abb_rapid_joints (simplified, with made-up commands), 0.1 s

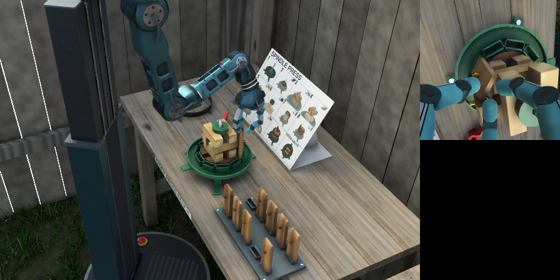R joints -42 5 110 -27 -96 -147, 344 170 193, -17 -17 -97, -99 4 16, 22, tips 0 -23 153, 15 9 152, -15 9 152. Torso joints 835. Base. Camera 506 -1269 1302, -15 76 -63, 98 19 1
MoveAbsJ [-42.2,4.5,110.2,-27.2,-96.2,-147.0], v10, fine, tool0;
g_MoveTo 21.7;
Set_thumb [0.0,-22.6,152.7];
Set_index [15.1,8.7,151.8];
Set_middle [-15.0,8.7,151.9];
Set_torso [834.5];
Set_base [0.0,0.0,0.0];

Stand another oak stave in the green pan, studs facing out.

MoveAbsJ [-36.2,2.7,114.9,-26.8,-98.4,-139.6], v300, fine, tool0;
g_MoveTo 34.2;
Set_thumb [0.0,-25.0,152.7];
Set_index [22.4,12.9,152.5];
Set_middle [-22.3,12.8,152.5];
Set_base [-0.2,0.0,0.0];
